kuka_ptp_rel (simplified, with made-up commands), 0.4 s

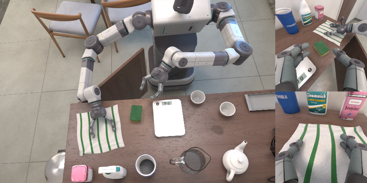R joints 62 71 -33 78 -80 31 -124, 827 -508 837, 89 20 -42, 26 -96 8, 101, tips 0 -59 146, 12 59 147, -12 60 146. L joints 120 7 -72 86 -119 60 -52, 663 -237 985, 59 -62 -52, -73 -69 0, 63, tips 0 40 146, 12 -39 146, -12 -39 147. Torso joints 58. Camera 1113 -227 1971, -42 -6 -91, 4 100 -8

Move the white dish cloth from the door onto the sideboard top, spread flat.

R: PTP_REL {A1 0.06, A2 1.74, A3 -0.02, A4 2.21, A5 -0.78, A6 0.09, A7 2.56}
R: GRIP(102.3)
R: SET_thumb({thumb_x 0.0, thumb_y 1.1, thumb_z -0.8})
R: SET_middle({middle_x 0.0, middle_y -1.9, middle_z -0.1})
L: PTP_REL {A1 0.02, A2 0.05, A3 0.02, A4 0.13, A5 -0.02, A6 0.04, A7 0.08}
L: GRIP(63.3)
